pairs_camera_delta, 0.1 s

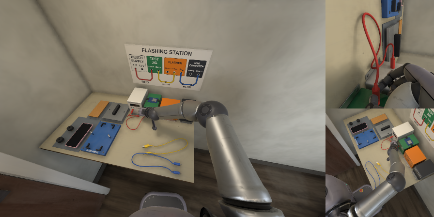R -113 35 749, 13 5 99, -98 -15 13, 3, tips 17 26 91, 16 45 92, 6 38 52, -8 36 47. Base. Camera 622, 0 -67 -74

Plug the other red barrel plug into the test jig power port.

position x=+6 y=-11 z=+8 rotation rx=+0.3 ry=+0.3 rz=+0.2 grip=-3 thumb thumb_x=-1 thumb_y=+18 thumb_z=-11 index index_x=+4 index_y=-19 index_z=-15 middle middle_x=+0 middle_y=-1 middle_z=+0 ring ring_x=+0 ring_y=-1 ring_z=+0 | base forward=+0 left=+0 turn_left=+0.0
